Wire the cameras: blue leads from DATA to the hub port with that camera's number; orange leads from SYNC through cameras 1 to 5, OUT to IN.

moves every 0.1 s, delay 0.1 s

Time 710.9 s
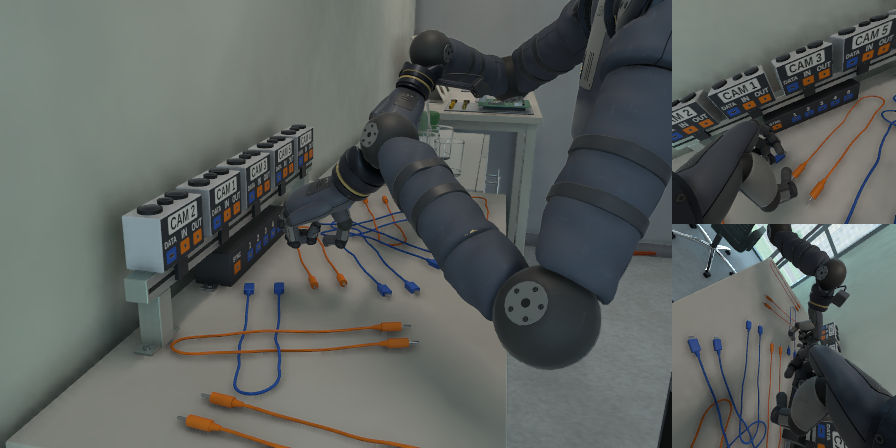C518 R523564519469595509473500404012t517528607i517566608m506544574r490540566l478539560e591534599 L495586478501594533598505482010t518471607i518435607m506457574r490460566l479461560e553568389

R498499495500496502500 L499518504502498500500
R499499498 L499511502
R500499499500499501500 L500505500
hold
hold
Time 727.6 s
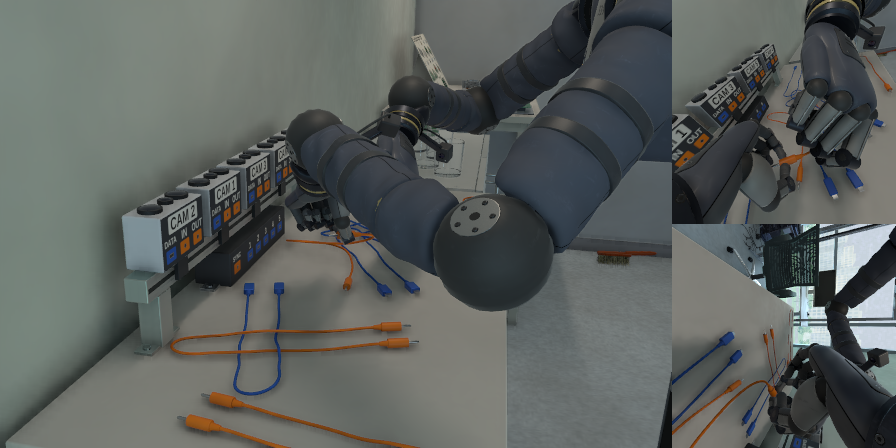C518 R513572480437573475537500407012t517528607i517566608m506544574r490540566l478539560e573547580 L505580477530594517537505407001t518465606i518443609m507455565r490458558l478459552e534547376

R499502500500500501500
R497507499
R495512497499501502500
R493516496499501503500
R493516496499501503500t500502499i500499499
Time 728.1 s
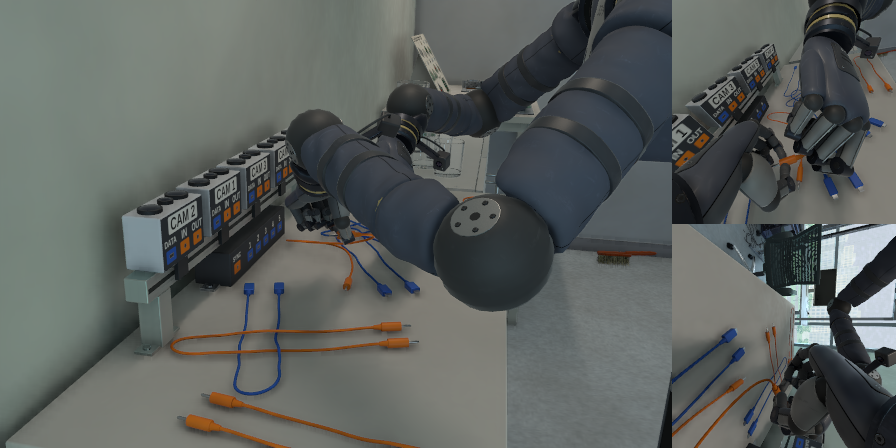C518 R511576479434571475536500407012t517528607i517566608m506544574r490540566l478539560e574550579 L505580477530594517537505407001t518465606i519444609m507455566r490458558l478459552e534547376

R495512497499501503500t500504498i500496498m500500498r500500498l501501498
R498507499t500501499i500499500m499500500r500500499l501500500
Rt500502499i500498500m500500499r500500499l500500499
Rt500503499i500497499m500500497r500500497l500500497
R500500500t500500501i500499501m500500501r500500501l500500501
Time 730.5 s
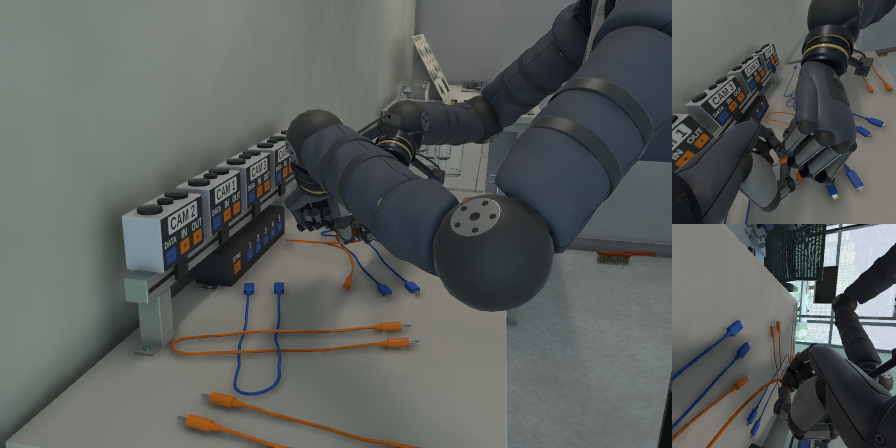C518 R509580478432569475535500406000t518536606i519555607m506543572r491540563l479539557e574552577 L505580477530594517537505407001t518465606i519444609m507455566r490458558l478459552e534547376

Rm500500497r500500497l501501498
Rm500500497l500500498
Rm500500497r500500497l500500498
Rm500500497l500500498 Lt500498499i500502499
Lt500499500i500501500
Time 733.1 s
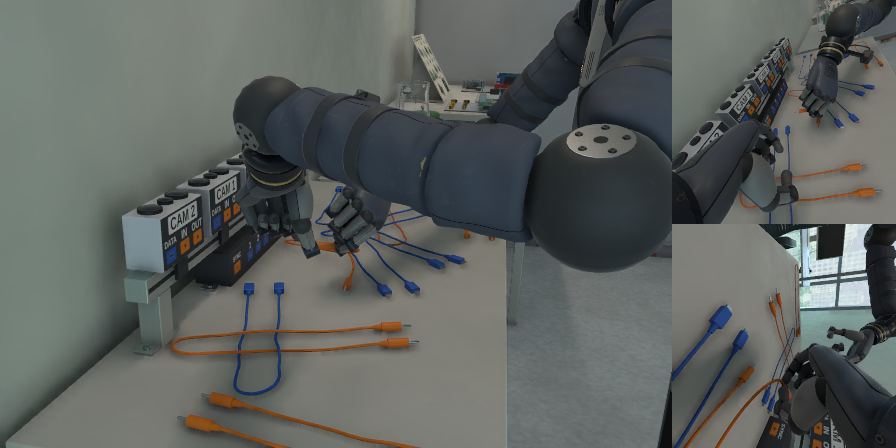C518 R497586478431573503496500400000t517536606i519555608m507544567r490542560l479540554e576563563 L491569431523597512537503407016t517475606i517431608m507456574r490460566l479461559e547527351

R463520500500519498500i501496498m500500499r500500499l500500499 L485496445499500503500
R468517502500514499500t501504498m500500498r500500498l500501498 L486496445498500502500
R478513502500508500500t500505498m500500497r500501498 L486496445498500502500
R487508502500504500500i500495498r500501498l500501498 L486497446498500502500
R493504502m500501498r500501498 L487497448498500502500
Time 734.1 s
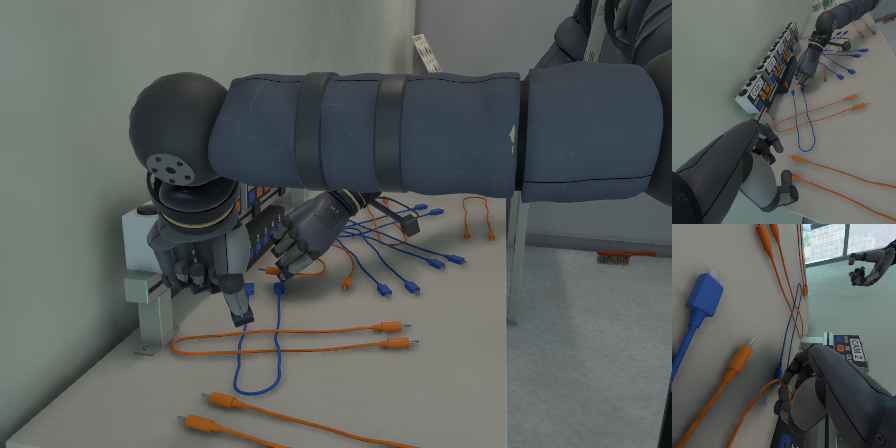C518 R482595479436574518474500404000t517536606i519555608m507545563r490543556l478542551e573567551 L480566387515598508536502407016t517475606i517431608m507456574r490460566l479461559e555515344

hold
R495499501
R489499503
R487499503
R488500503
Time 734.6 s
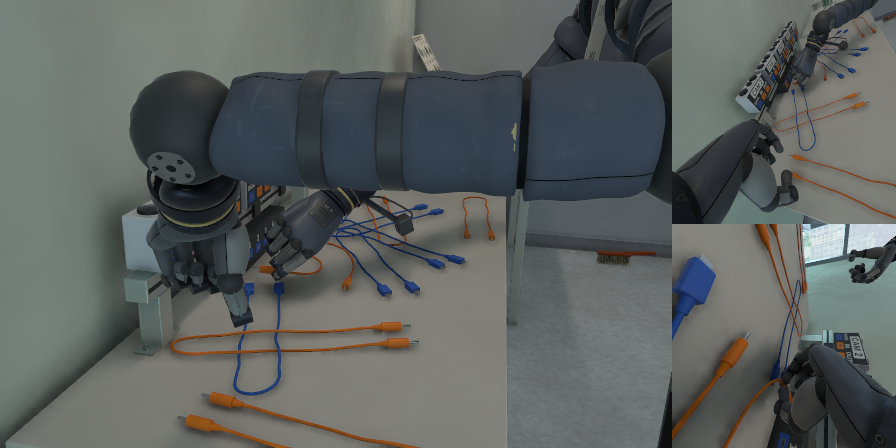C518 R479595480436574518474500404000t517536606i519555608m507545563r490543556l478542551e570565550 L480566387515599508536502407016t517475606i517431608m507456574r490460566l479461559e555515344

R490500503
R492499502
hold
R499500500
R500500500500499499500
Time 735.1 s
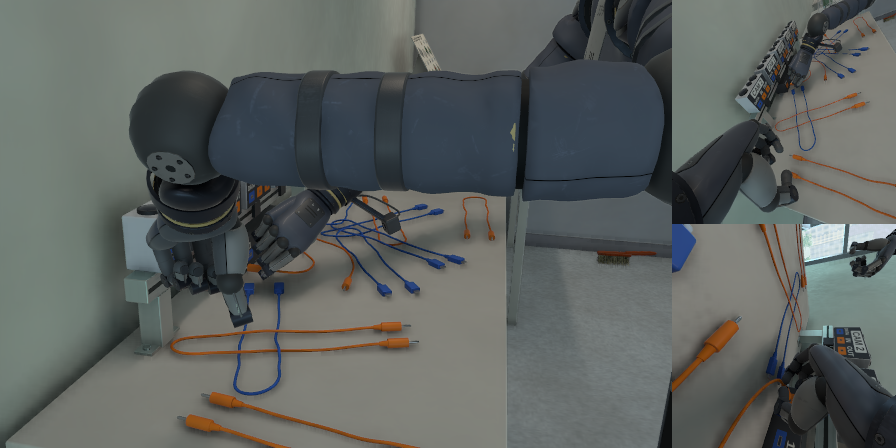C518 R475595481436574518474500404000t517536606i519555608m507545563r490543556l478542551e568564550 L480566387515599508536502407016t517475606i517431608m507456574r490460566l479461559e555515344

hold
R500500501500500500500
hold
hold
R497499500t501507497i501494496m500500499
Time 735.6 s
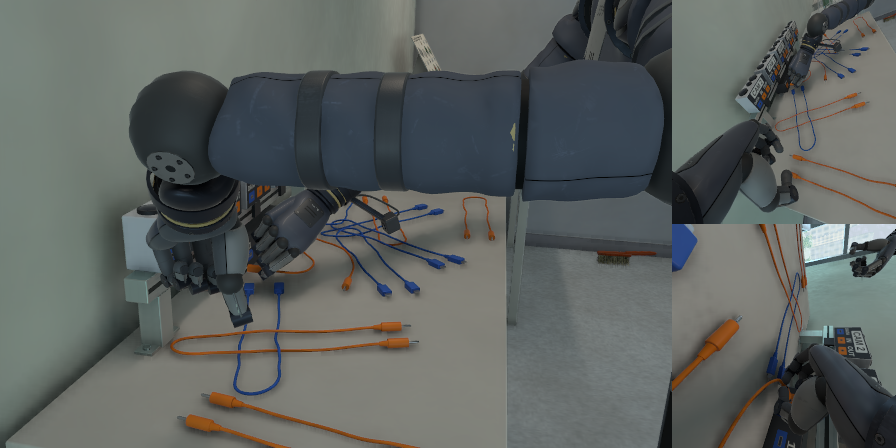C518 R475595481436575517474500403000t517536606i519555608m507545563r490543556l478542551e568564550 L480566387515599508536502407016t517475606i517431608m507456574r490460566l479461559e555515344

R494500501t501508496i501493496
R491500502
R490499503500501500500
R489499505
R488499506
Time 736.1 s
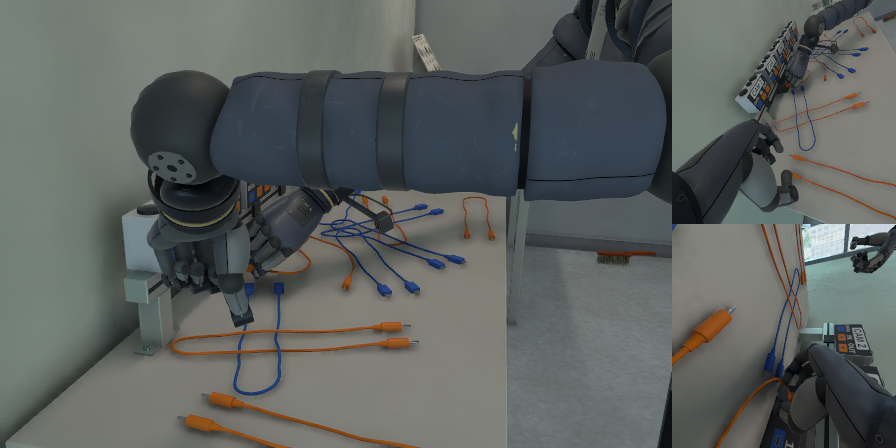C518 R472595481436575517474500404000t519536606i519555608m507545563r490543556l478542551e566562549 L480566387515599508536502407016t517475606i517431608m507456574r490460566l479461559e555515344

R488499507
R487499507
R488500507
hold
hold
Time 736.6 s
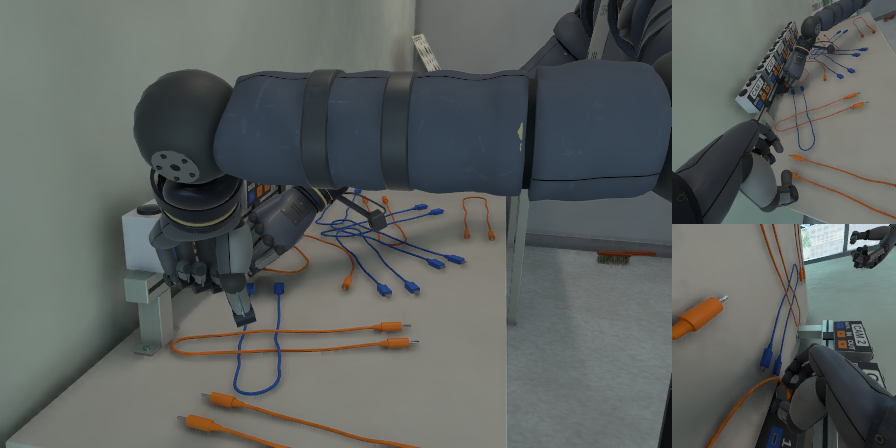C518 R470595481436575517474500403000t521536606i519554606m507545563r490543556l478542551e564561549 L480566387515599508537502407016t517475606i517431608m507456574r490460566l479461559e555515344

hold
R496500504
R499501502
R501501501
R503501500500500499500
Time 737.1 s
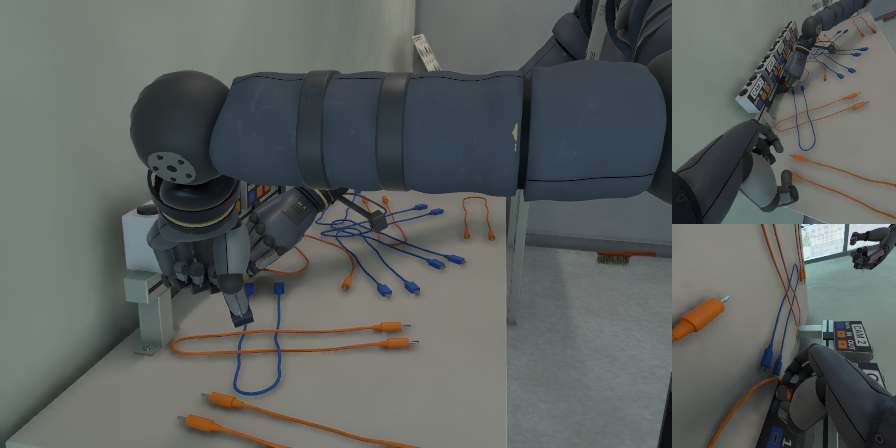C518 R471595482436575518474500404000t520536607i519554607m507545563r490543556l478542551e565562549 L480566387515599508536502407016t517475606i517431608m507456574r490460566l479461559e555515344

R503501500
hold
Rt500505497i501496497m500500502r500499501l500500501
Rt500500499i500503499m500498507r500497504l501498503
Rt500496501i499507500m500499507r500498508l501498507
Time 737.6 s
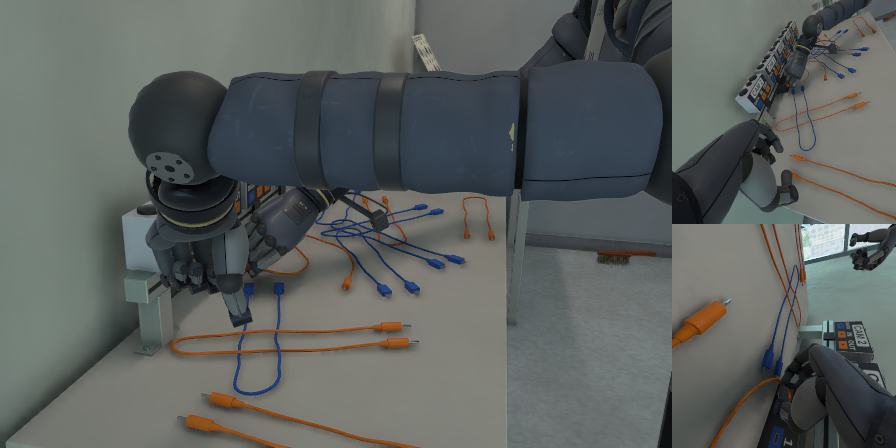C518 R471595482437575518474500404000t518537606i519555607m507544565r490541558l478541553e565562550 L480566387515599508536502407016t517475606i517431608m507456574r490460566l479461559e555515344

Rt500495501i499508501r500499507
Rt500496500i499505500m500500502
Ri500501500m500500502r500500502l500500502
Rm500499504
hold
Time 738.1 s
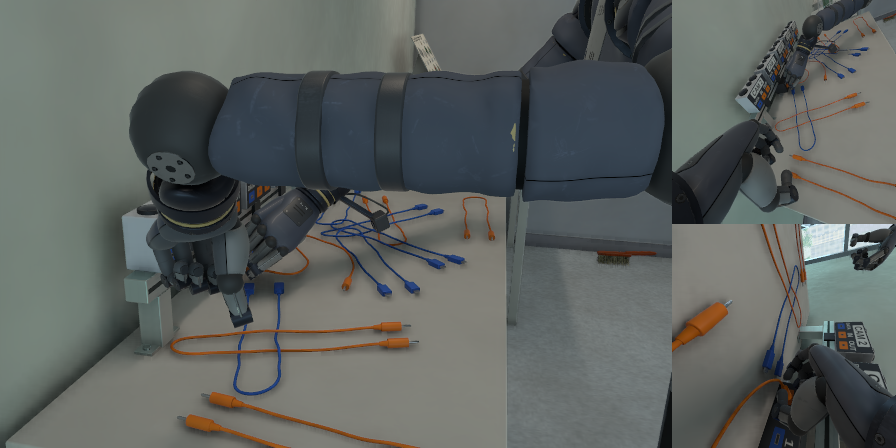C518 R471595481437575518474500404006t518532606i518562608m507544572r490540566l479539559e565562550 L480566387515599508536502407016t517475606i517431608m507456574r490460566l479461559e555515344

Rm500500502
R501499500
R505494499
R510488498
R517482496
R521479495t500496500i500504500
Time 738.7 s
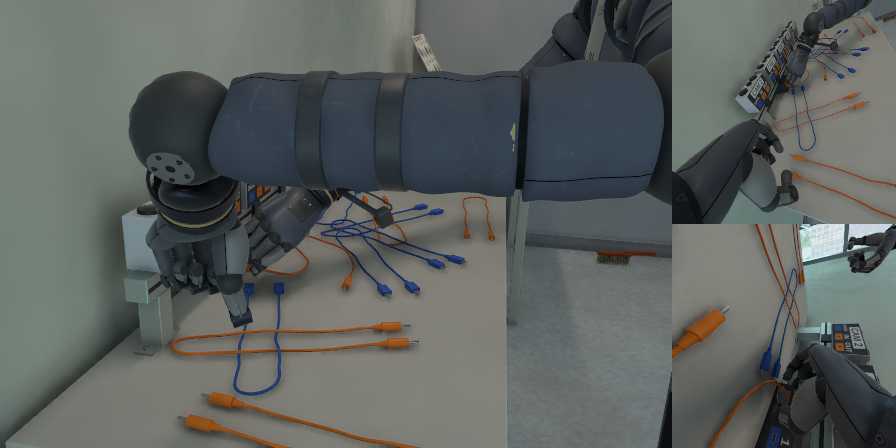C518 R474591481436575517474500404006t518532606i518562608m507543574r490540566l479539559e567563551 L480566387515599508536502407016t517475606i517431608m507456574r490460566l479461559e555515344

R518483496
R512489498i499503500
R506495499 L500500500
hold
R500500500
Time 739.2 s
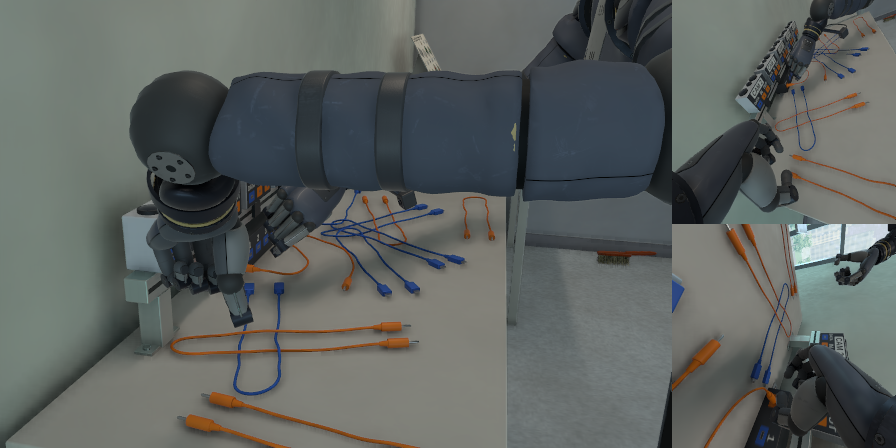C518 R481585479437575517474500404012t518528606i517566608m507543574r490540566l479539559e568563552 L480566387515599508536502407016t517475606i517431608m507456574r490460566l479461559e555515344

hold
R501499500 L501500501500499500500t500496501i500504500
R504497501 L502500507500494500500i500505500
R507495503 L503501516500489500500t500496500
R511493507 L506502528500484500500t500499499i500502499
R513493512 L508503538500480500500i500501500
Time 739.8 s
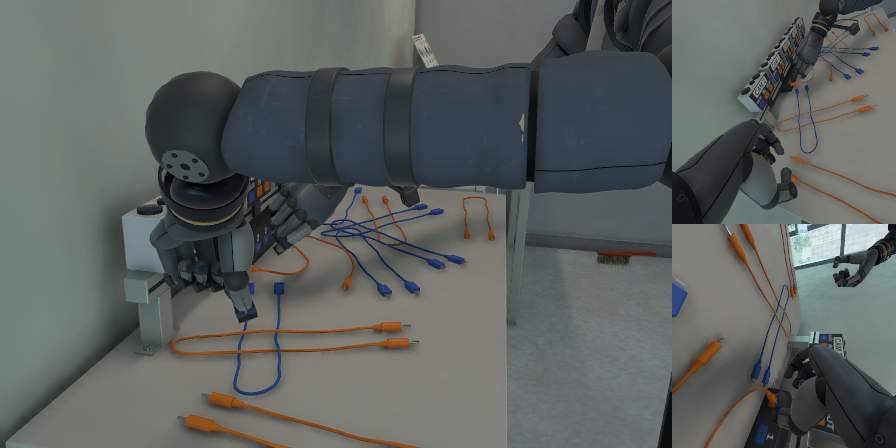C518 R483584480437575518474500404012t518528606i517566608m507543574r490540566l479539559e570564554 L480566391514598510547502412010t517470607i518436608m507456574r490460566l479461559e558511342

R514494517 L508505544501479501500t500501499i500502499
R513495518 L508505546501480501500t501498499i501505498m500500498r500500498l500499499
R511495518 L508506546501480500500t501500500i500501499m499500500r499500500l500499500
R510496518 L507507546501480500500t500499501i499498501r500500501l500500501
R510497519 L507508546501480501500r500500501
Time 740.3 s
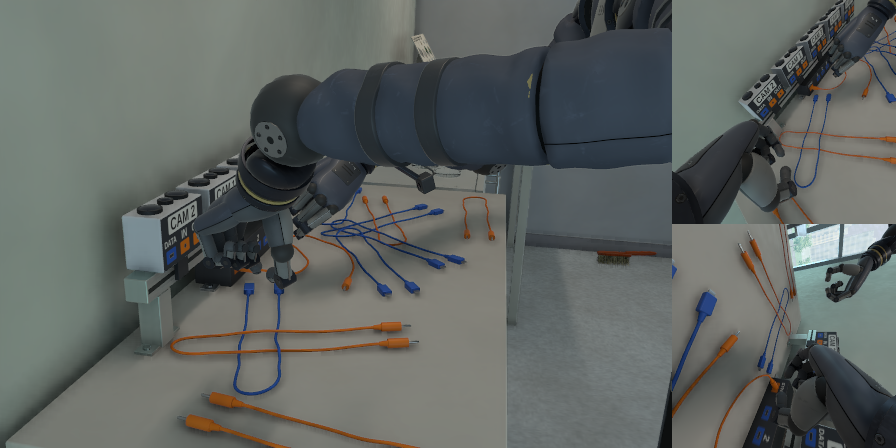C518 R490580489436575517474500404012t518528606i517566608m507543574r490540566l479539559e575563563 L484569415510598515576502435008t518470605i518439606m506456573r490460565l478461559e558513342

R510497519 L507509547500480501500i500499501m500500501e485533514
R510497520 L505509546500480501500e482542521
R509497520 L504510546500480501500
R509497520 L504513545500480501500
R509497519 L503515544500480501500
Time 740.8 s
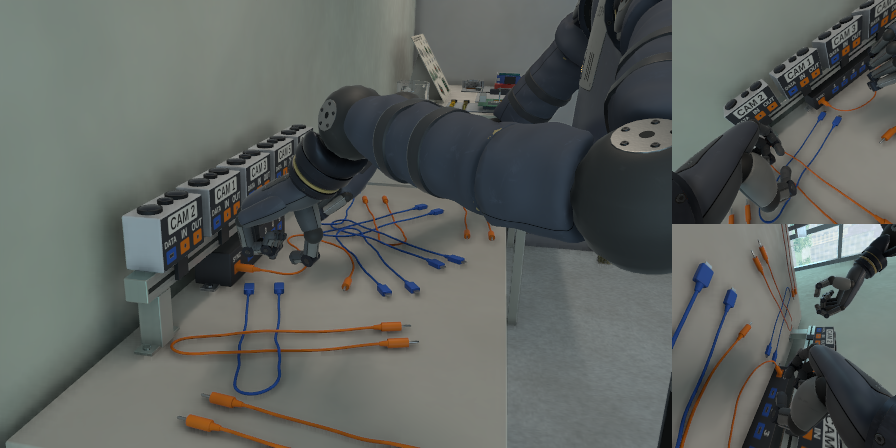C518 R495579499436575517474500404012t518528606i517566608m507543574r490540566l479539559e582560573 L487575440503598517594504465008t517469606i518437608m506456574r490460566l478461560e548536355

R509498520 L501517543500480501500
R508498520 L499520542500481501500
R508499519 L497525538500482501500
R507499518 L494528531500484501500
R506499514 L494525520500489501500
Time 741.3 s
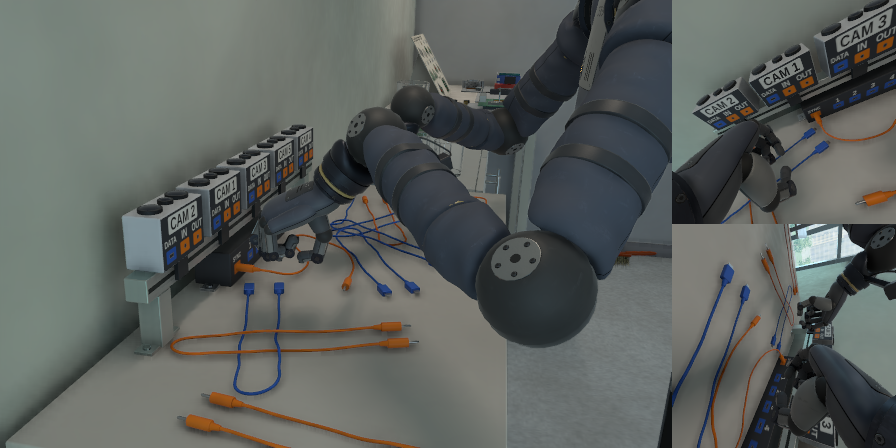C518 R500578510437575517474500404012t518528606i517566608m507543574r490540566l479539559e589556581 L487586462496598518600505499008t517469606i518437608m506456574r490460566l478461560e543559381

R504498509 L494519509500494501500
L496511502
L499504500500499500500
hold
hold
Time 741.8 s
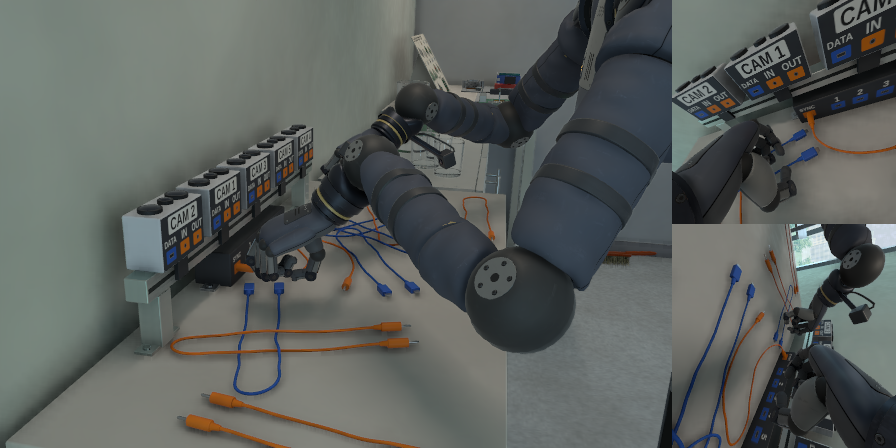C518 R501577513437575517474500404012t518528606i517566608m507543574r490540566l479539559e590555583 L484592466493598517600505508008t517469606i518437608m506456574r490460566l478461560e544562386

L498504500
L496510500
R500500500 L496516501
L496518501e502501501
L498515501e501500500
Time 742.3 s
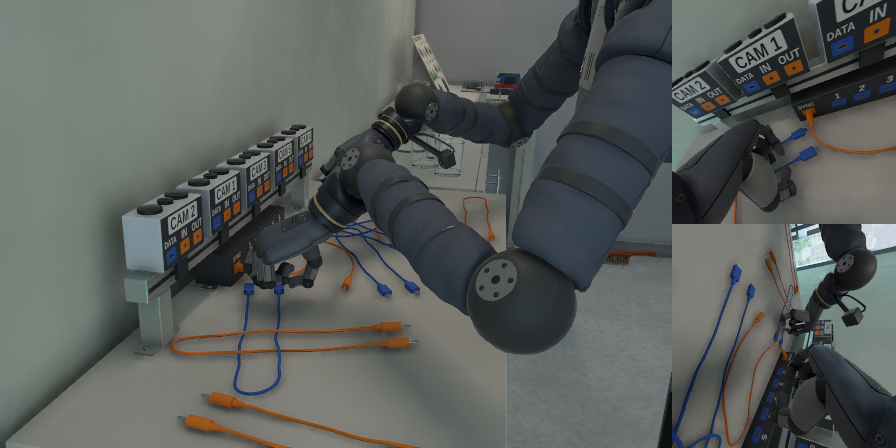C518 R501577513437575517474500404012t518528606i517566608m507543574r490540566l479539559e590555583 L483597466494598517600505508008t517469606i518437608m506456574r490460566l478461560e545563386

L498510500
hold
hold
Lt500496501i500504500
Li500505500
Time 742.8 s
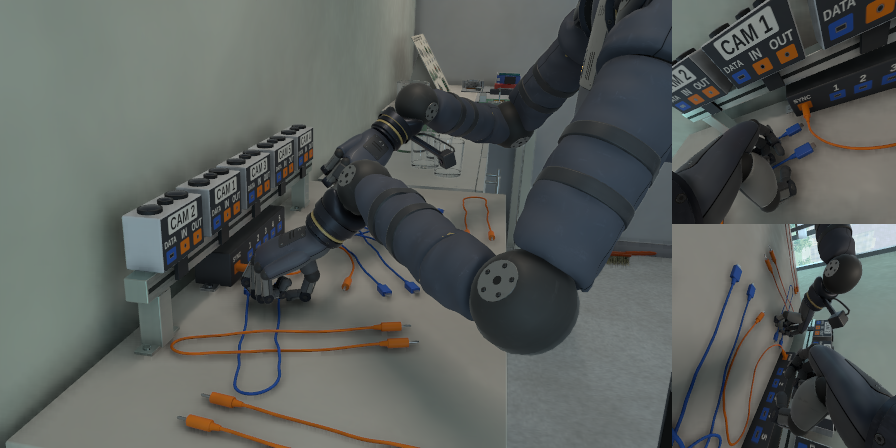C518 R501577513437575517474500404012t518528606i517566608m507543574r490540566l479539559e590555583 L482601466493598517600505508007t517469606i518437608m506456574r490460566l478461560e545563386

Li500505500
Lt500498500i501505500
Li501505500
Lt500498500i501505500
Lt500498500i501505499
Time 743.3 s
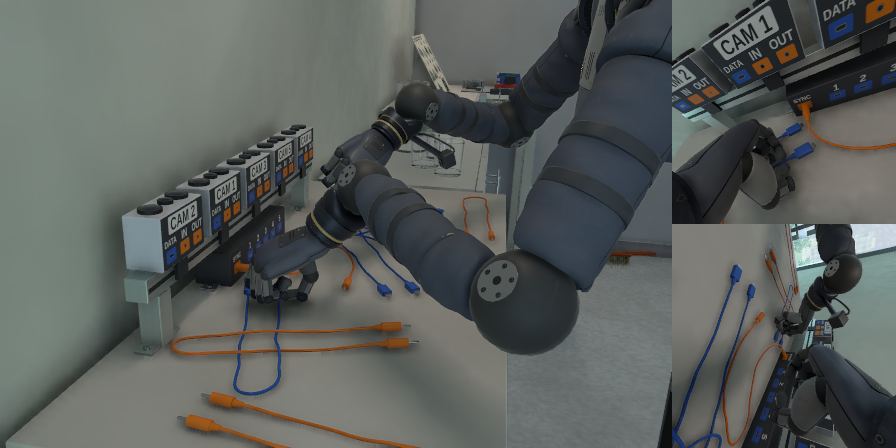C518 R501577513437575517474500404012t518528606i517566608m507543574r490540566l479539559e590555583 L482601466493598517600505508000t518464606i519445608m506456574r490460566l478461560e545563386

Lt500497501i501505499
Li500505499
Lt500496500i500505498
hold
Lt500499499i501502498
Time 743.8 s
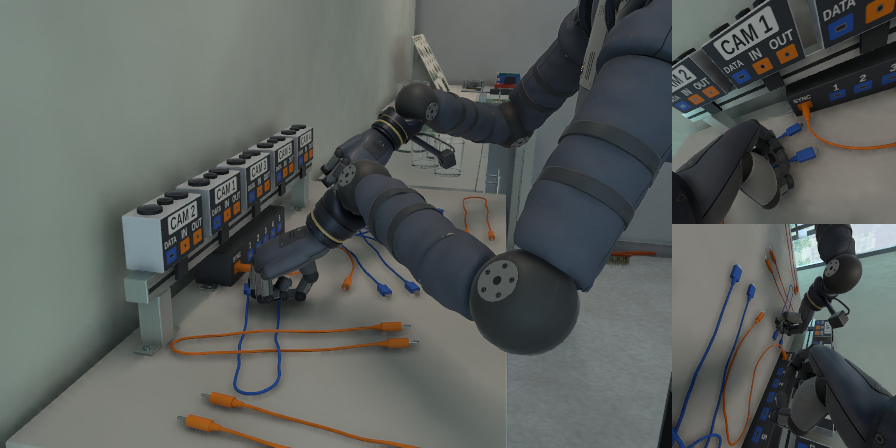C518 R501577513437575517474500404012t518528606i517566608m507543574r490540566l479539559e590555583 L482601466493598517600505508000t518462606i519448609m506456574r490460566l478461560e545563386

Lt500496498i501505497m500500498r500500498l501500498
Lt500495497i501506496m500500497r500500497
Lm500500497r500500497l501500497
Lm500500497r500500497
Lm500500497r500500497l501500497
Lm500500497r500500497
Lm500500497r500500497l500500498
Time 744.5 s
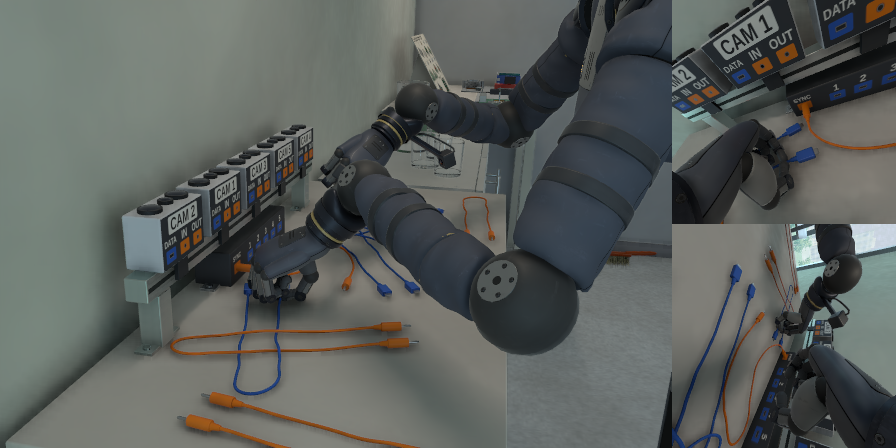C518 R501577513437575517474500404012t518528606i517566608m507543574r490540566l479539559e590555583 L482601466493598517600505508000t518462606i519449608m506456569r490460561l480461555e545563386

L501501499m500500497r500500497l500500498
L504497498m500500497l500499498
L509493495m500500497r500499498l500499498
L517491491m500500497
L524492488t500497498i501504497m500499498r499498499l500499499
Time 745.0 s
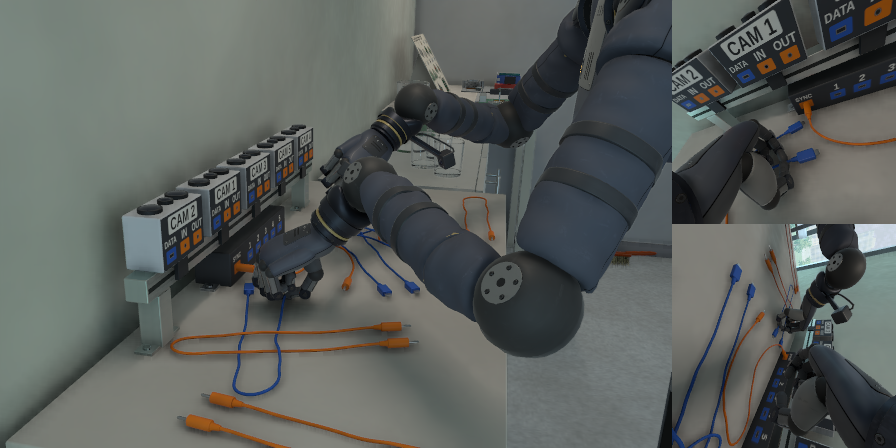C518 R501577513437575517474500404012t518528606i517566608m507543574r490540566l479539559e590555583 L486599464493598517600505508000t518462606i519449608m506456564r491459557l479460552e547562384

L527494486t500498499i501503498m500500501r499498501l500499501
L527497485m500500503r499499502
L527500486t500497499m500501503r500500502l500500502
L527501486m500500503r500501502e514494481
L527503486
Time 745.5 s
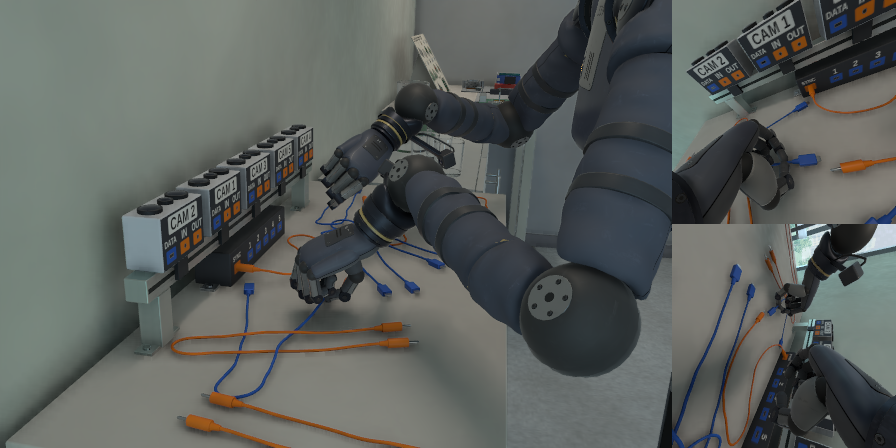C518 R501577513437575517474500404012t518528606i517566608m507543574r490540566l479539559e590555583 L501597457493598517600506508000t518463606i520448608m506456567r490458559l478459554e555561374

L524505488m500500501l501500501
L517507492
L509508495
L504506498
hold
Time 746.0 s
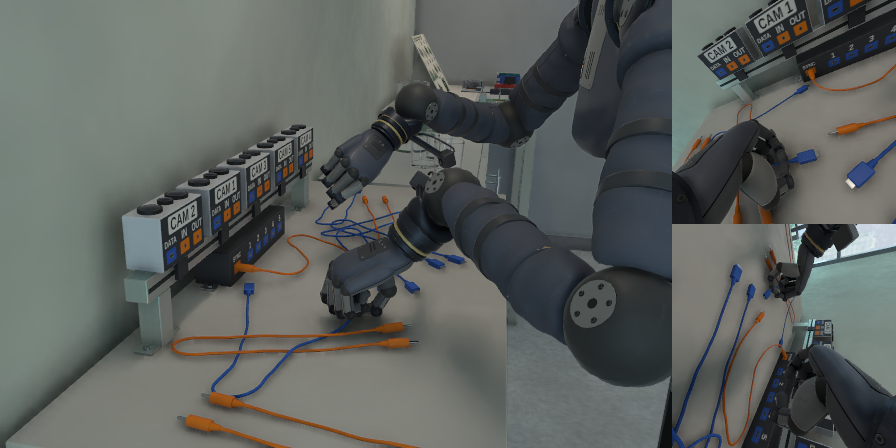C518 R501577513437575517474500404012t518528606i517566608m507543574r490540566l479539559e590555583 L509600453493598517600505508000t518462606i520448608m506456568r490459560l479459555e561559369

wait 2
Lt500498499i500502498m500500501r500500501
Lt500502500i499497499m500500503r500500502l501501502
Lt500506501i499490500m500500505r500499503l501502503
Lt500507501i499489500m500500505r500499503l500502503
Li499492500r500500502l500500502
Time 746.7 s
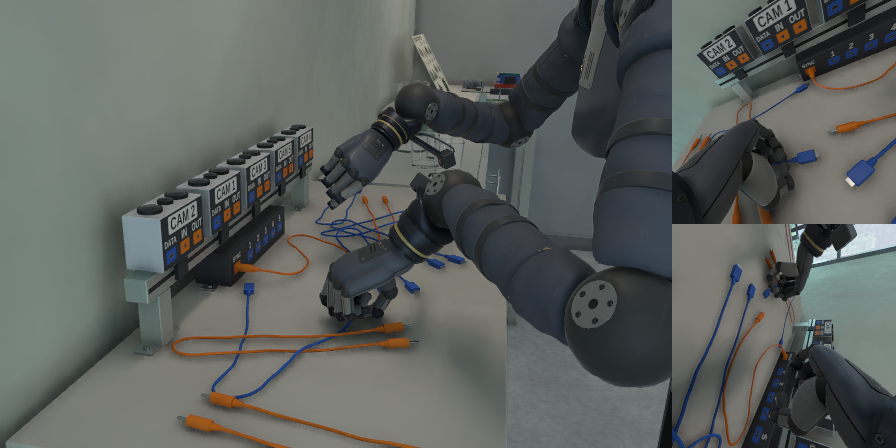C518 R501577513437575517474500404012t518528606i517566608m507543574r490540566l479539559e590555583 L509600453493598517600505508002t518466607i519442608m506456572r490458563l479461557e561559369

Lt500502500l500500502
Lt500501499m500500501r500501501
Lr500501501l500500501
Lr500501501
Lr500501501
L500496500
L500489500
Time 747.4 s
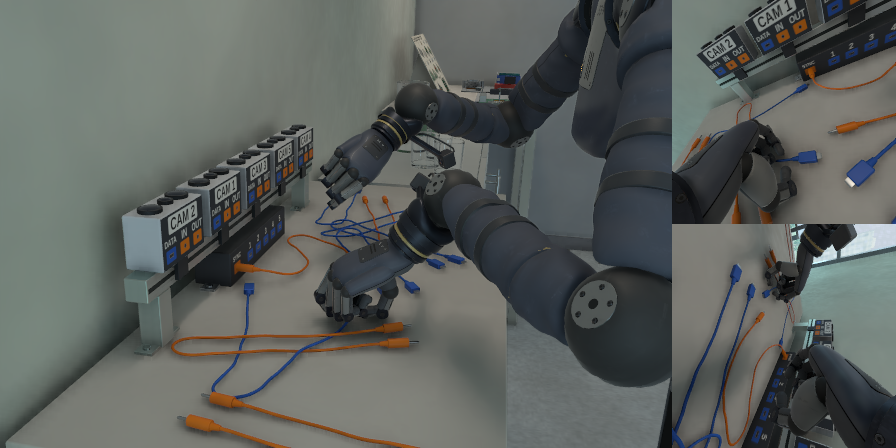C518 R501577513437575517474500404012t518528606i517566608m507543574r490540566l479539559e590555583 L509600453493598517600505508008t518469606i518436608m506456574r490460566l479461560e561559369

L500485500
L500485500
L500486500
L500488500
L500492500
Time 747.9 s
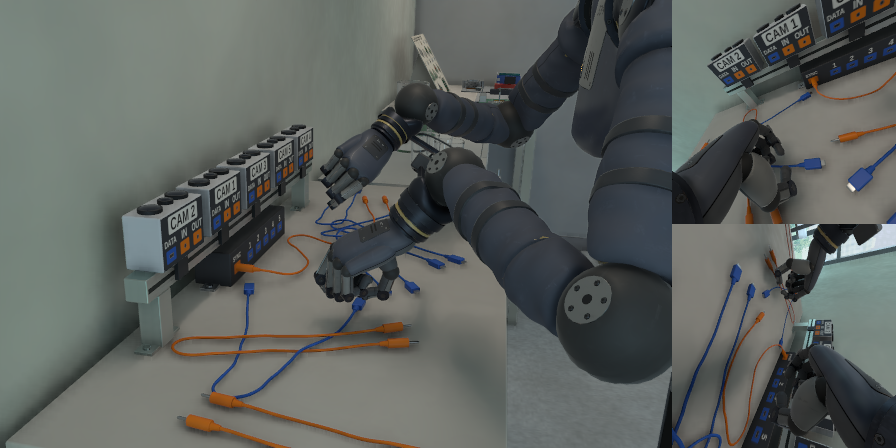C518 R501577513437575517474500404012t518528606i517566608m507543574r490540566l479539559e590555583 L509593453493598517600505508008t518469606i518436608m506456574r490460566l479461560e559559369

hold
hold
hold
L496490500500498500500e492499503
L490480501500496500500e486500509
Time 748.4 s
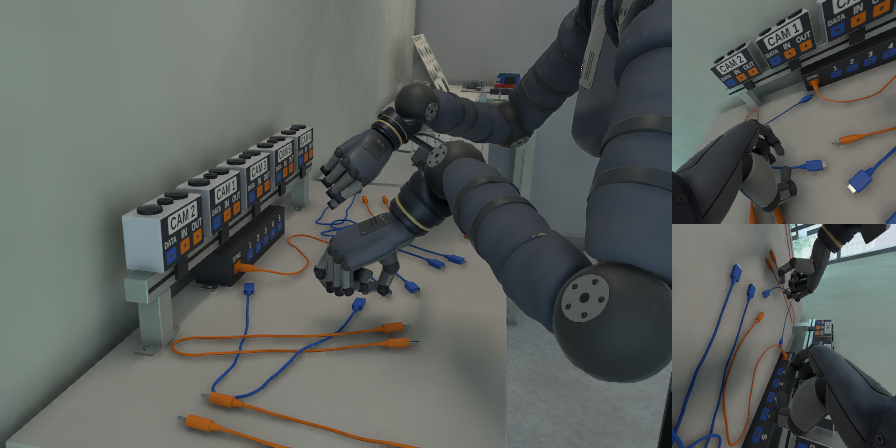C518 R501577513437575518474500404012t518528606i517566608m507543574r490540566l479539559e590555583 L508590453493598517599505509008t518469606i518436608m506456574r490460566l479461560e557558369

L476477503500492500500e480504519
L462481505500488500500e475505528
L453491507500487500500
L451502507500488500500
L455513507500489500500
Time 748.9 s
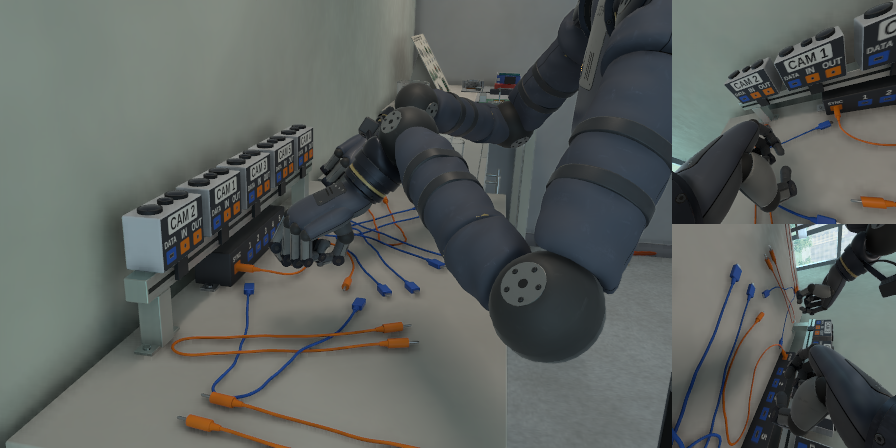C518 R501577513437575518474500404012t518528606i517566608m507543574r490540566l479539559e590555583 L488584455490598516596505528008t518469606i518436608m506456574r490460566l479461560e546561382

L461521506500492500500
L472522505500495501500
L483517503500497501500
L493509502
L498503500
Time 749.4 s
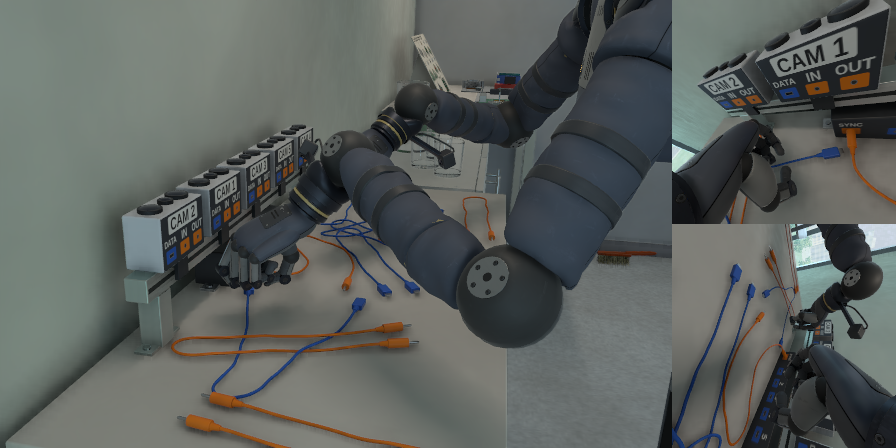C518 R501577513437575517474500404012t518528606i517566608m507543574r490540566l479539559e590555583 L475592458489598515593505537008t518469606i518436608m506456574r490460566l479461560e543563390

hold
hold
L498505500e498498499
L496510501
L496515501
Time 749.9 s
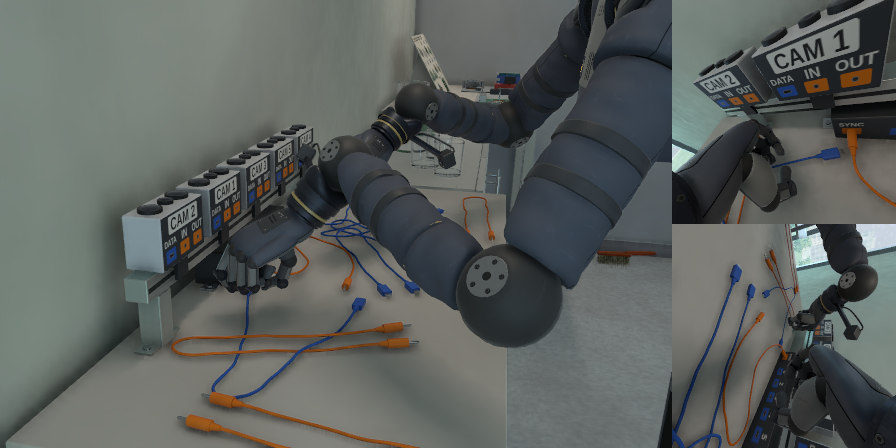C518 R501577513437575517474500404012t518528606i517566608m507543574r490540566l479539559e590555583 L474594458489598515593505537008t518469606i518436608m506456574r490460566l479461560e542563390

L497518501
L498515501
L499510500
L500506500
hold
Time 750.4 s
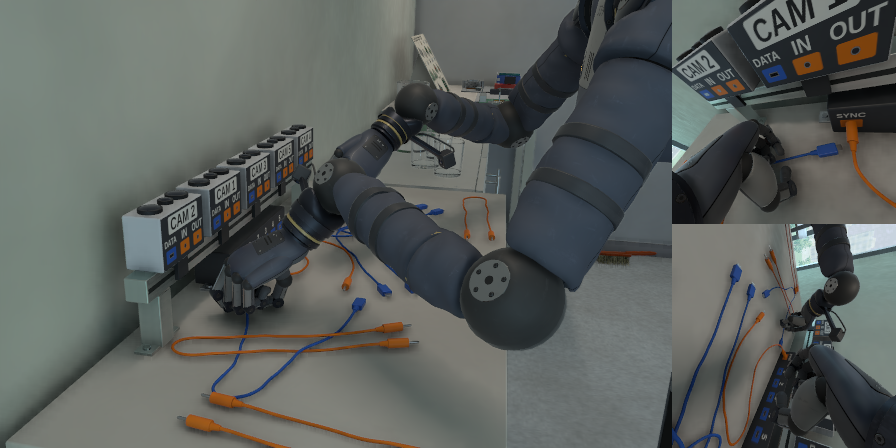C518 R501577513437575517474500404012t518528606i517566608m507543574r490540566l479539559e590555583 L473601458489598515593505537008t518469605i518436608m506456574r490460566l479461560e544564391

Lt500500501
Lt500497501i500504500
Lt500496501i500505500
Li501505500
Lt500497501i501505500
Li501505500
